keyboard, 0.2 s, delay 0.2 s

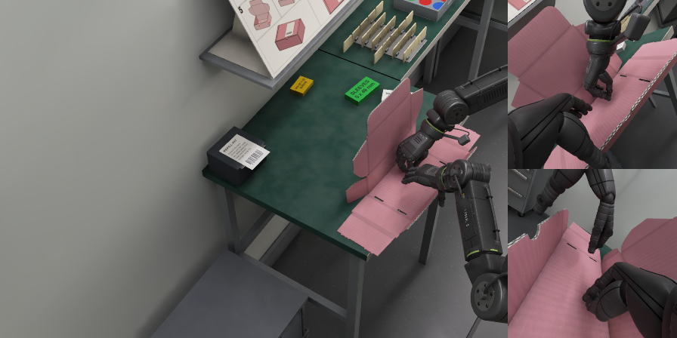R 307 1420 1180, -9 100 -4, -87 -10 -48, 0, tips 9 35 101, 18 40 105, 2 41 104, -11 42 102, -23 43 92. L 328 1371 1076, -5 100 7, 60 9 -79, 81, tips 13 10 103, 18 -88 105, 4 -90 105, -10 -90 102, -24 -88 86. Base. Camera 2234, -6 76 65, 100 8 0

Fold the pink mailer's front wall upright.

L> a5 f10 w4 k1 l1
